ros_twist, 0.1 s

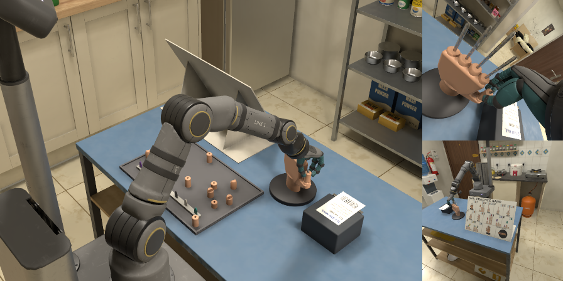R 617 -5 119, 3 1 -100, 96 -29 3, 12, tips 13 25 104, 20 49 105, 5 50 105. Base. Camera -356 -737 1111, 52 61 -59, 76 -65 0

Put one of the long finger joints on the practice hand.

twist: {linear: {x: 0.000, y: 0.000, z: 0.000}, angular: {x: 0.00, y: 0.00, z: 0.00}}
gripper: {position: 0.013}
thumb: {thumb_x: 0.000, thumb_y: -0.047, thumb_z: 0.006}
index: {index_x: 0.001, index_y: 0.021, index_z: 0.003}
middle: {middle_x: 0.000, middle_y: 0.031, middle_z: 0.005}
cmd_vel: {linear: {x: 0.000, y: 0.000}, angular: {z: 0.00}}
